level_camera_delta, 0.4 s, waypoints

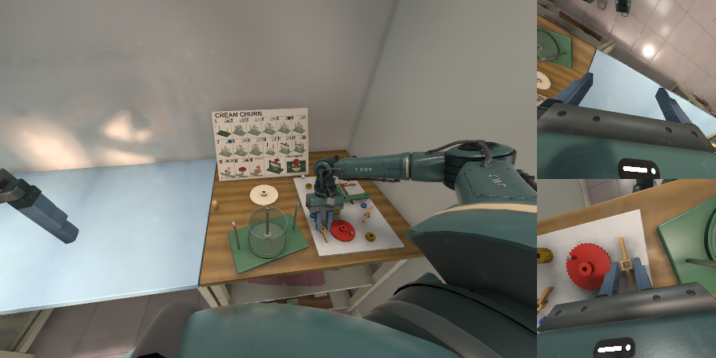R 187 529 358, 5 93 -38, -99 0 -13, 25. L -323 209 108, 0 100 0, -91 0 -42, 110. Base. Camera 1410, 0 66 75, 100 0 0

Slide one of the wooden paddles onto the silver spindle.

R500500500500500500475 L500500500 B500500500
